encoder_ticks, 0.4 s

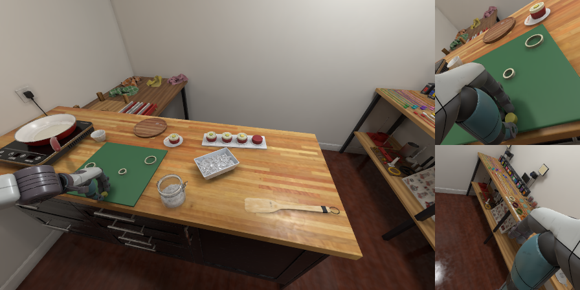R joints 125 102 -82 129 69 -102 65, 422 -585 1307, 0 0 -100, 69 -72 0, 119, tips 21 -14 152, 30 130 154, 6 130 155. L joints 92 104 -109 126 34 -41 67, 432 553 931, 1 1 -100, -96 -27 -1, 17, tips 21 -38 153, 30 -76 155, 6 -74 154. Torso joints 539. Base. Head 12 41. Camera 148 16 1525, 74 15 -66, 20 -98 0
3468,3206,1117,3517,2833,883,2784,119,21,-14,152,30,130,154,6,130,155,3089,3227,803,3487,2433,1580,2810,17,21,-38,153,30,-76,155,6,-74,154,539,0,0,2048,2180,2517

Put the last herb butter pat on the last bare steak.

3469,3206,1117,3517,2834,883,2784,119,21,-14,152,30,130,154,6,130,155,3089,3226,803,3486,2434,1579,2809,15,21,-37,153,30,-77,155,6,-66,154,539,0,0,2048,2180,2517
